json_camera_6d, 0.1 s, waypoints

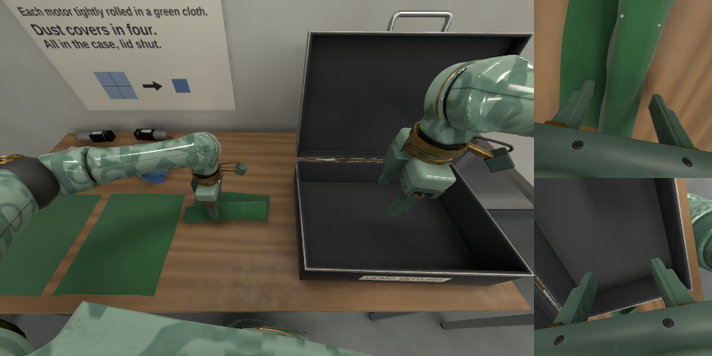R 244 32 403, -1 62 79, -15 78 -61, 66. L -149 81 600, -1 68 73, 1 73 -68, 67. Base. Head 8 52. Camera 569, 0 -62 -78
{"right": {"position": [0.244, 0.032, 0.403], "rotation": [0.989, 0.121, -0.088, -0.150, 0.777, -0.611], "gripper": 0.066}, "left": {"position": [-0.149, 0.081, 0.600], "rotation": [1.000, -0.002, 0.010, 0.009, 0.729, -0.684], "gripper": 0.067}, "base": [0.000, 0.000, 0.000], "head": [0.148, 0.899]}

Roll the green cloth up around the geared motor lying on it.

{"right": {"position": [0.244, 0.032, 0.403], "rotation": [0.989, 0.120, -0.092, -0.151, 0.770, -0.620], "gripper": 0.066}, "left": {"position": [-0.149, 0.082, 0.599], "rotation": [1.000, -0.003, 0.010, 0.009, 0.776, -0.631], "gripper": 0.067}, "base": [0.000, 0.000, -0.001], "head": [0.146, 0.898]}
